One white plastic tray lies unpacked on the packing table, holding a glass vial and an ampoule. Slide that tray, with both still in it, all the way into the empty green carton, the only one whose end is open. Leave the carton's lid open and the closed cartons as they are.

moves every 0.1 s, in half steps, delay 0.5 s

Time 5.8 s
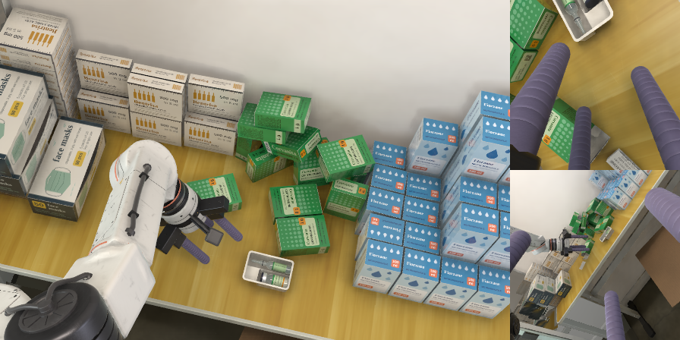C559 R503740233550507586586510449116e388713130 L505792389550587498454525415067e467685307

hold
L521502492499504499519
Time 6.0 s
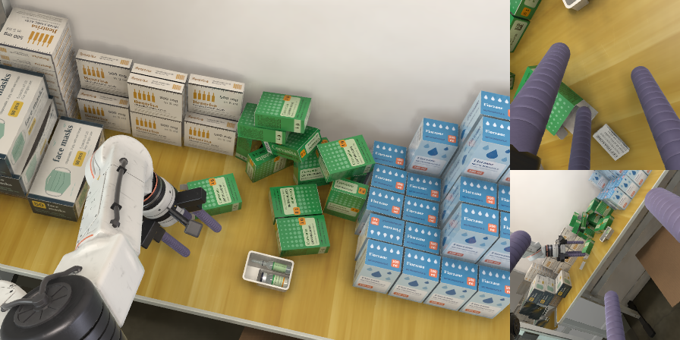C559 R503740233550507586586510449116e388713130 L497792392550587501459525412067e467685308

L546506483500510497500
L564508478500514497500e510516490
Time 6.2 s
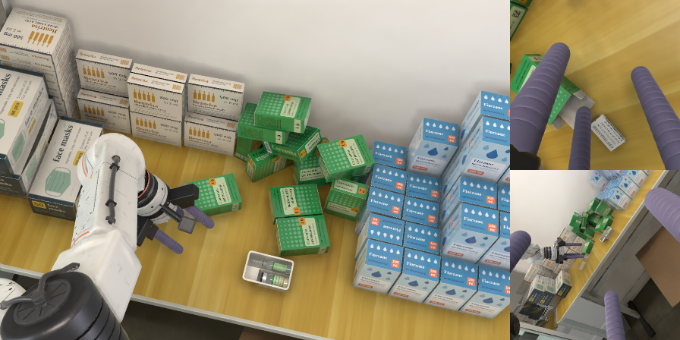C559 R503740233550507586586510449116e389713130 L497792392549587502459524412067e467685308

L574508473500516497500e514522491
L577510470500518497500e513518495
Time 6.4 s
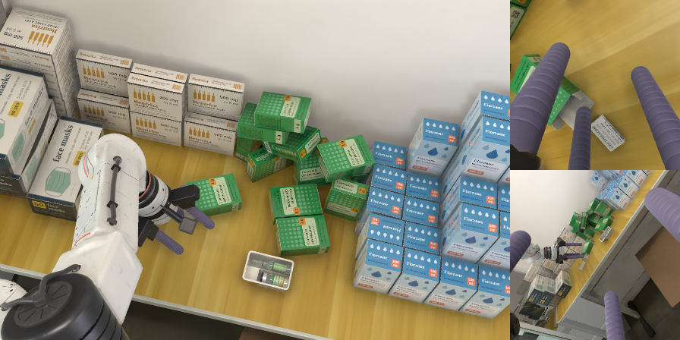C559 R503740233550507586586510449116e389713130 L497792392549587502459524412067e467685308

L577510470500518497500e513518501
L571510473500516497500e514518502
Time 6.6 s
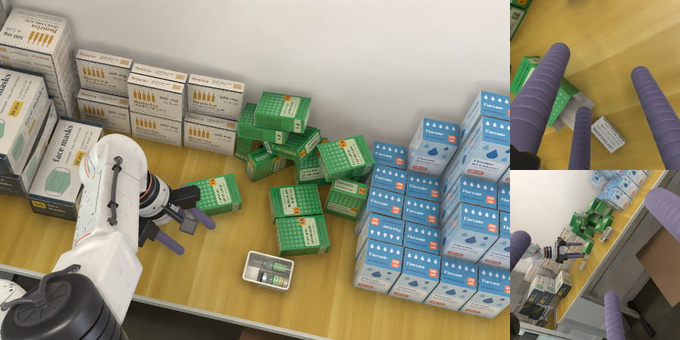C559 R503740233550507586586510449116e388713130 L499792391549587501458524412067e467685308

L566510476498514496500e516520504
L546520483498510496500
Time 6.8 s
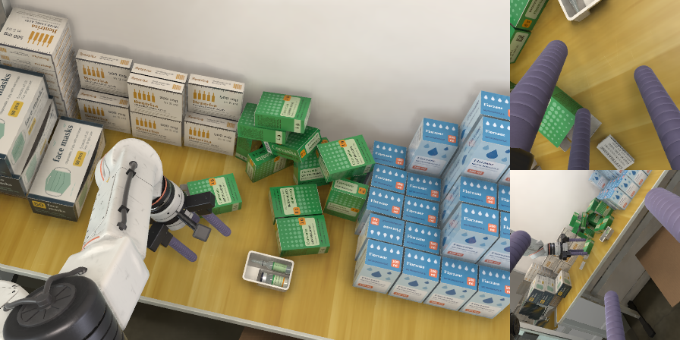C559 R503740233550507586586510449116e388713130 L508793388550587497453525415086e469687306

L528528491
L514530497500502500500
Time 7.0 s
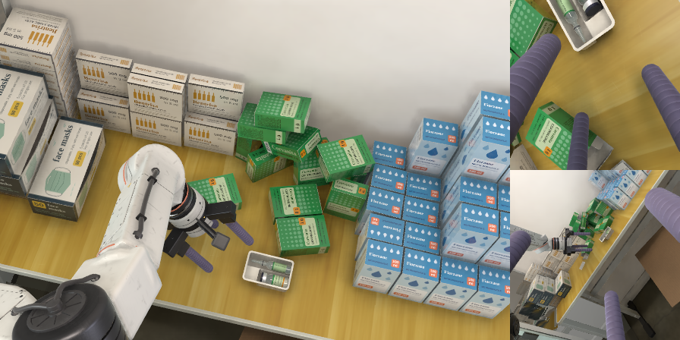C559 R503740233550507586586510449116e389713130 L515794385550586495448525418086e469688306

L507530498
L504516501
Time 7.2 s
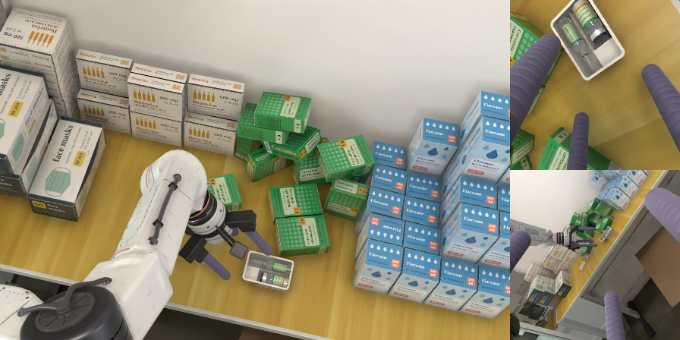C559 R503740233550507586586510449116e388713130 L524796382550586492443526422086e471690306

hold
hold
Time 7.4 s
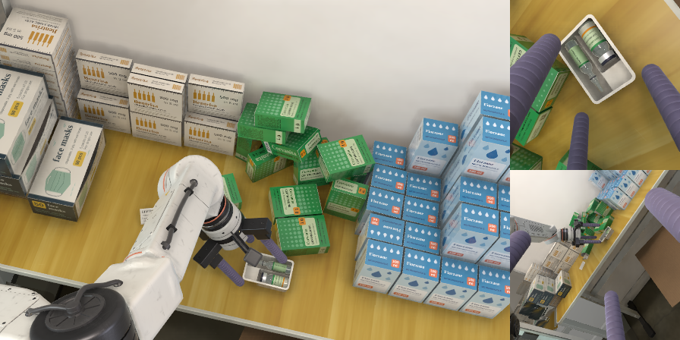C559 R503740233550507586586510449116e388713130 L529798380551585489440526424086e473692307

L497500500
L499500501500500500481
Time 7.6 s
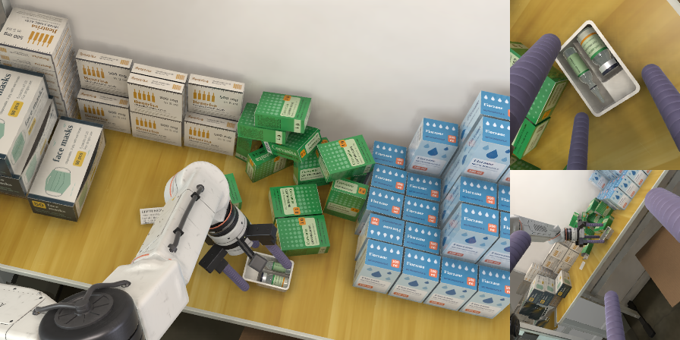C559 R503740233550507586586510449116e388713130 L532802380550586489440525425086e475695309

hold
L500498500
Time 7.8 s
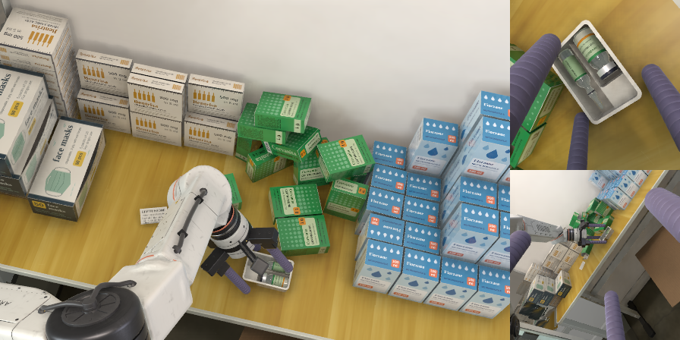C559 R503740233550507586586510449116e388713130 L532804379550586489440526425086e475695309

hold
hold
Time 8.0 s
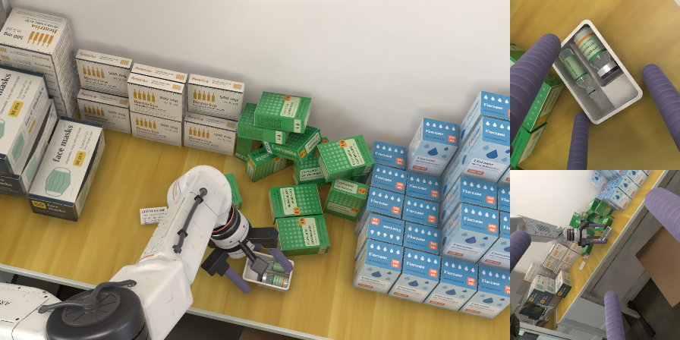C559 R503740233550507586586510449116e388713130 L532804380551585489440526425086e475695309

hold
L499498501499500499495
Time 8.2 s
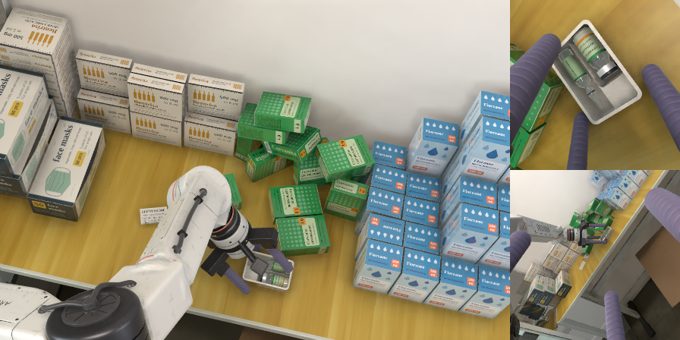C559 R503740233550507586586510449116e388713130 L532804379551586489440526425086e475695309

hold
hold
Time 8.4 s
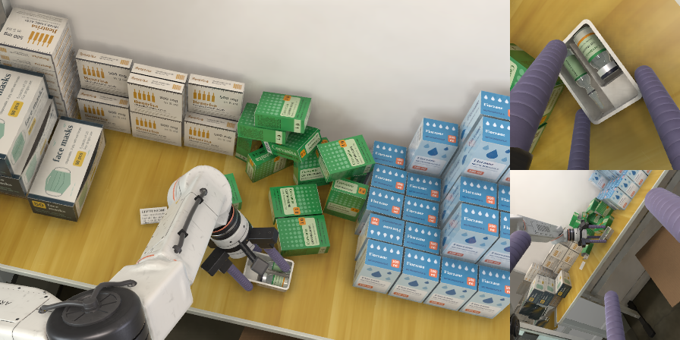C559 R503740233550507586586510449116e388713130 L532804379551586489440526425071e475695309

L485478508500498500500e495496490
L472458515500496500500
L462450517500496500500
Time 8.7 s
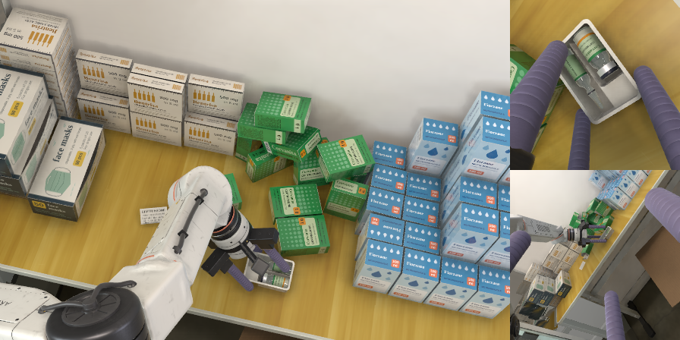C559 R503740233550507586586510449116e388713130 L532804379550586489440526425071e475695309

L453452519501494501500
L436466525500488503500e481480491
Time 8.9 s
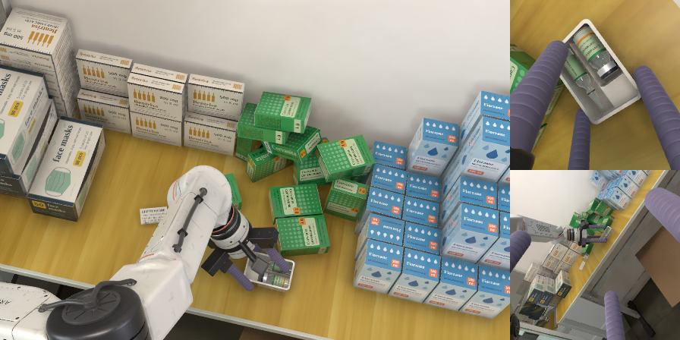C559 R503740233550507586586510449116e388713130 L532804379551585488440526424071e475695309

L419482528500484503500e486486495
L411492532500482503500e489486500
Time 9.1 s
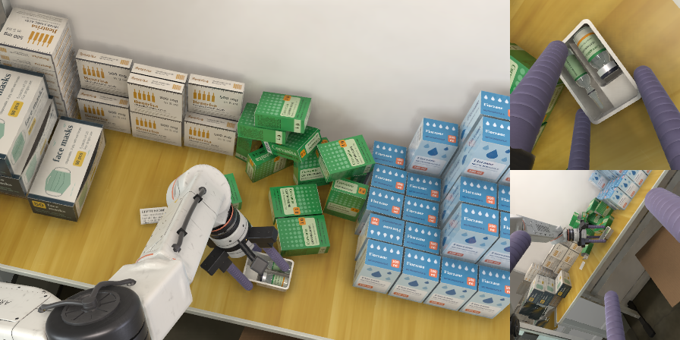C559 R503740233550507586586510449116e388713130 L531802380551585489440526424071e475695308

L406496533500482503500e493488504
L406498533500480503500e495492509
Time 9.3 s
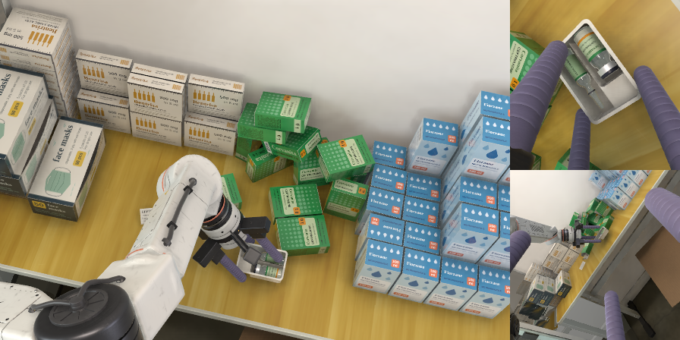C559 R503740233550507586586510449116e388713130 L526796382551585490442526423071e470689308

L408500537499478504500e499492516
L413504547499476504500e507496525
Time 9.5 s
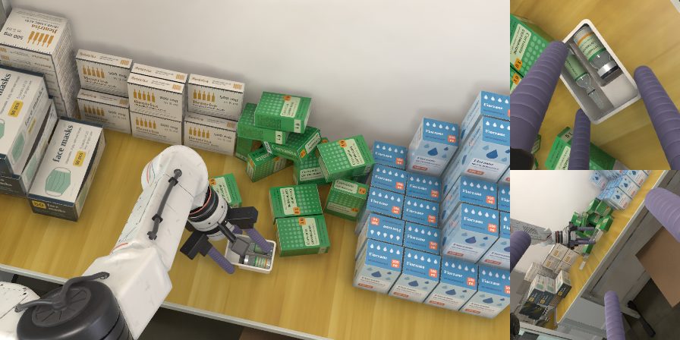C559 R503740233550507586586510449116e388713130 L518792385551586493446525420071e469687307

L417508554500474506500e511500535
L423510557500474506500e516504539
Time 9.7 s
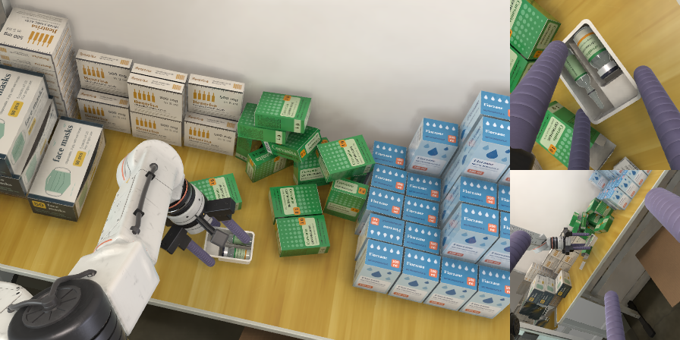C559 R503740233550507586586510449116e389713130 L508792388551586497452525416071e468685308

L430510555502476504500e518506542
L445508544500480503500e515508533
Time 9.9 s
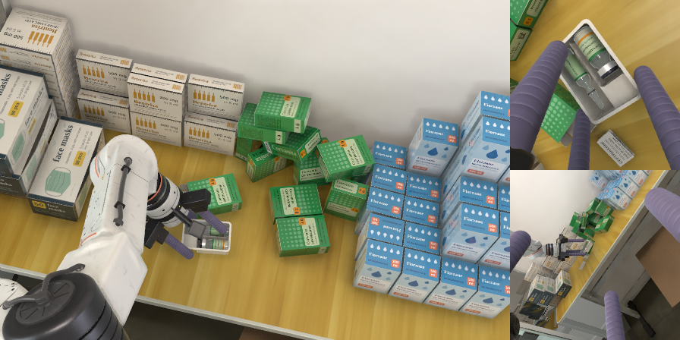C559 R503740233550507586586510449116e388713130 L500792391550586500457525413071e467684308

L463506528500486503500
L481502515
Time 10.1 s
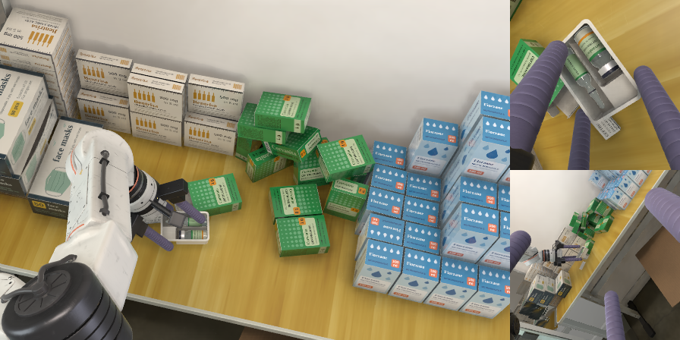C559 R503740233550507586586510449116e388713130 L488792396549587505466524409071e468683314

hold
hold
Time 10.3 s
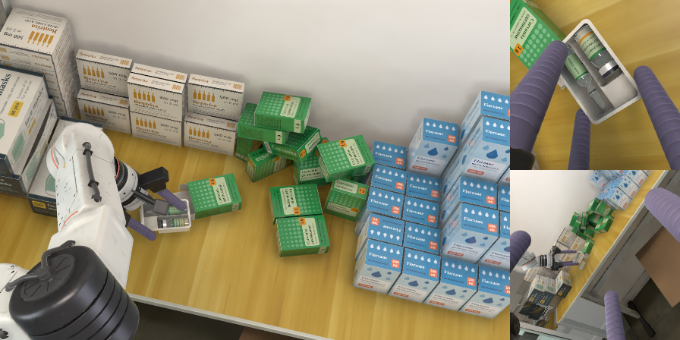C559 R503740233550507586586510449116e389713130 L480793402546588509475523406071e470683319

hold
hold
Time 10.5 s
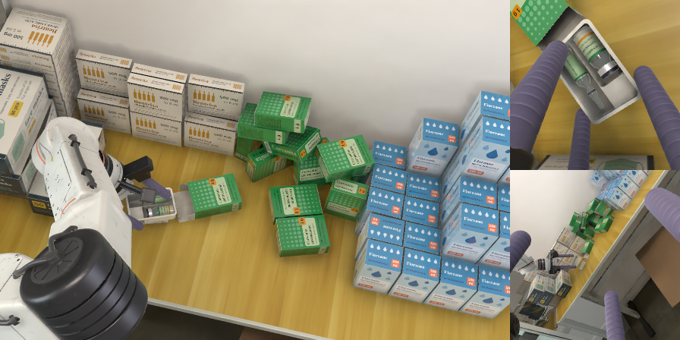C559 R503740233550507586586510449116e389713130 L475794406545588511480523405071e471684321

L509514503501498501500
L520528505
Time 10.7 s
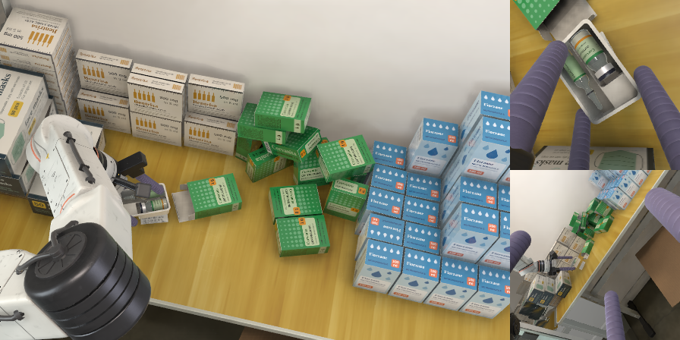C559 R503740233550507586586510449116e388713130 L473795408544589513482523404071e471684322

L526524508
L524514509
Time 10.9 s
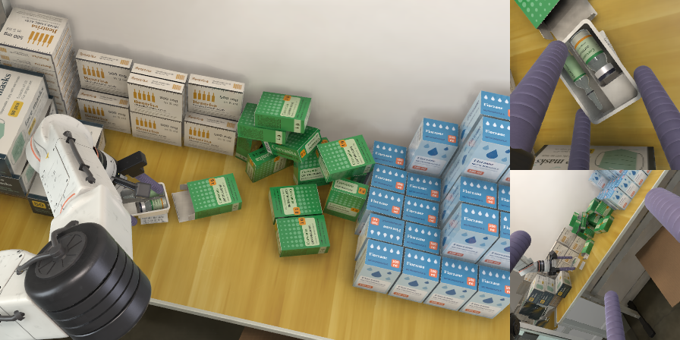C559 R503740233550507586586510449116e388713130 L473795408544589513482523404071e471684322

L520508508e511514500
L514508505
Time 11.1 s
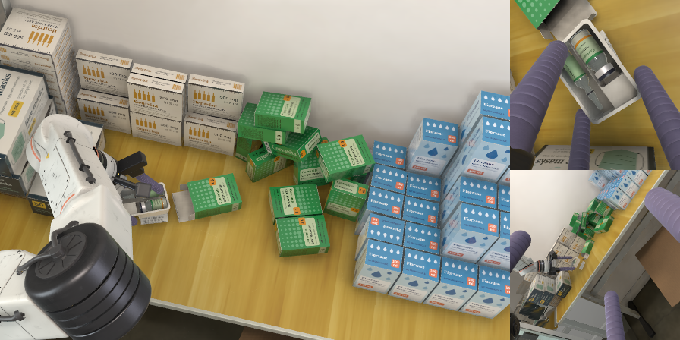C559 R503740233550507586586510449116e388713130 L473795408544589513483523404071e471684322

L514508505
L516508507
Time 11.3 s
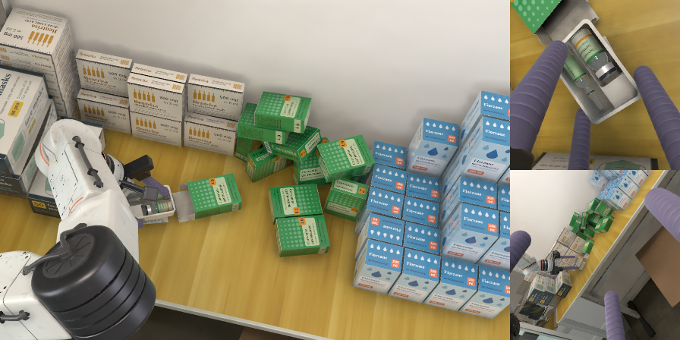C559 R503740233550507586586510449116e388713130 L477799409543589514483523404071e473687323

L516508507
L519504506501500499500
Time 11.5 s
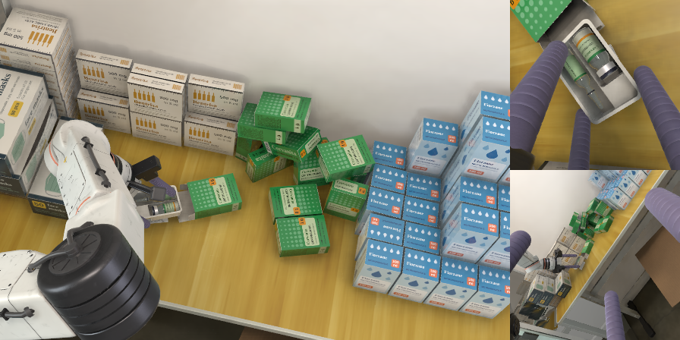C559 R503740233550507586586510449116e388713130 L479800409543589514483523404071e473687323

L521502506501500496500
L521500506501500496500e504508501
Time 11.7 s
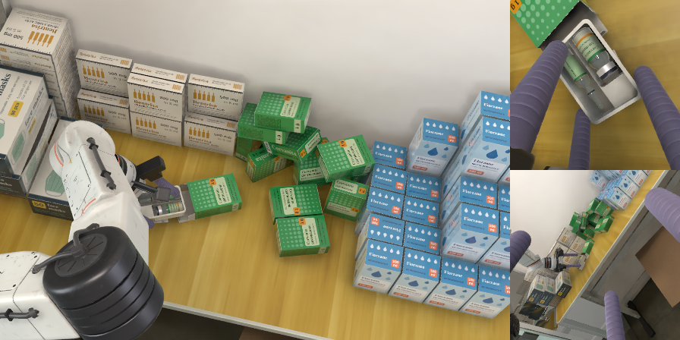C559 R503740233550507586586510449116e388713130 L481801410543589514483523404071e475689324

L526500508501500496500e506510500
L530500509503500494500e504508501
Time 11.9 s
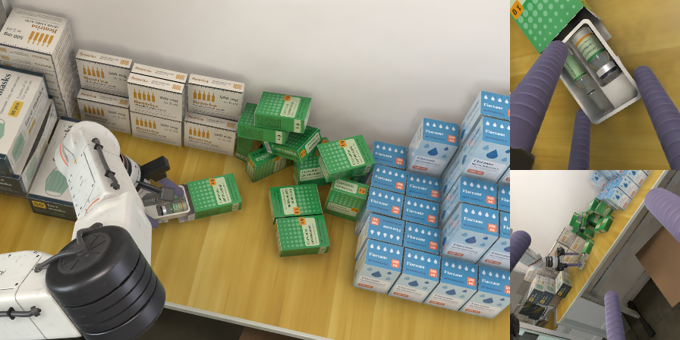C559 R503740233550507586586510449116e388713130 L482802410543589514483523404071e475689324

L529502510501500496500e504508504
L527500509501500496500e504508504
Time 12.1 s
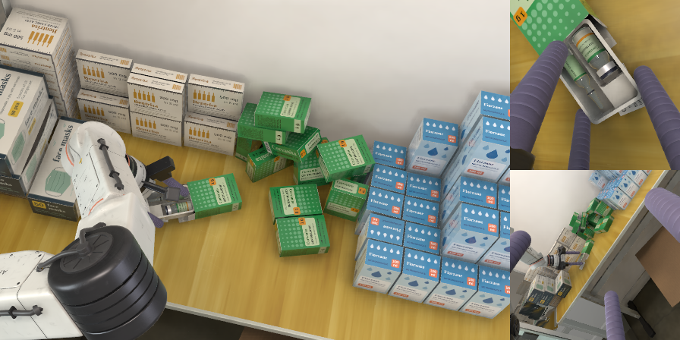C559 R503740233550507586586510449116e388713130 L485802411544589514483524404071e475690324

L517500505
hold
